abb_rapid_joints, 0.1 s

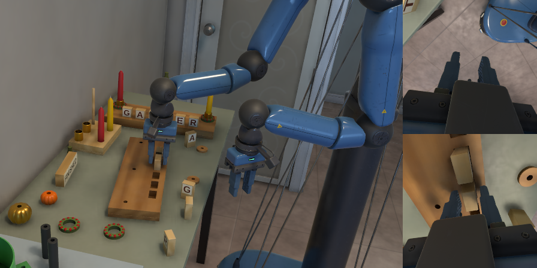R joints -23 19 70 0 -90 124, 514 -28 63, 0 0 -100, -98 19 0, 33. L joints -5 -19 120 0 -101 -67, 319 195 102, 1 0 -100, -95 -31 0, 33. Torso joints 792. Base. Camera 685 1208 803, -21 -86 -46, -98 18 11
T_ROB_R: MoveAbsJ [-23.3,19.4,70.0,0.3,-89.5,124.2], vmax, fine, tool0;
T_ROB_R: g_MoveTo 32.5;
T_ROB_L: MoveAbsJ [-4.9,-18.6,119.7,0.2,-100.7,-66.7], vmax, fine, tool0;
T_ROB_L: g_MoveTo 32.5;
Set_torso [791.7];
Set_base [0.0,0.0,0.0];

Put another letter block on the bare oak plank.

T_ROB_R: MoveAbsJ [-23.3,19.4,70.8,0.3,-90.2,124.2], vmax, fine, tool0;
